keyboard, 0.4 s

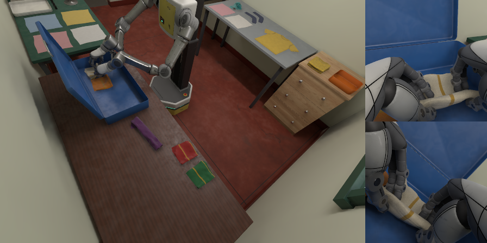R -563 964 1080, -25 96 -10, -78 -26 -57, 17, tips 16 34 134, 25 67 135, 6 68 135, -11 43 71. L -516 964 1015, -38 83 41, 80 7 59, 14, tips 16 -36 134, 25 -66 135, 6 -66 135, -11 -43 71. Base. Camera 1776, 12 84 53, 99 -14 0

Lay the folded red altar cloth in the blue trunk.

R> d6 r1 w5 i1 l1 z15 thumb -1 -6 0 index 0 7 0 middle 0 7 0 L> d7 w5 i1 l2 z17 thumb -1 7 0 index 0 -7 0 middle 0 -6 0
